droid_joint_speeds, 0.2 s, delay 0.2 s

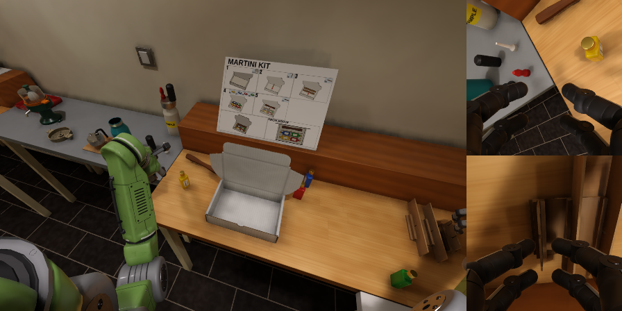R joints 51 49 31 16 152 108 19, 502 -678 945, 16 -2 -99, 24 97 2, 15, tips 18 -16 146, 18 15 146, -18 15 146, -18 -15 146. L joints 20 -1 34 108 130 135 153, 535 361 1026, 54 20 -82, -57 -63 -53, 33, tips 18 25 147, 18 -25 147, -18 -25 147, -18 25 146. Torso joints 718. Base. Camera 113 10 1566, 69 11 -72, 15 -99 0

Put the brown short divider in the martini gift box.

[0.00, 0.03, -0.04, -0.01, 0.01, -0.02, 0.01, 0.87, 0.000, 0.000, 0.000, 0.000, 0.000, 0.000, 0.000, 0.000, 0.000, 0.000, 0.000, 0.000, -0.01, 0.00, 0.00, 0.00, -0.01, 0.00, 0.00, 0.73, 0.000, 0.000, 0.000, 0.000, 0.000, 0.000, 0.000, 0.000, 0.000, 0.000, 0.000, 0.000, 0.000, 0.000, 0.000, 0.00]
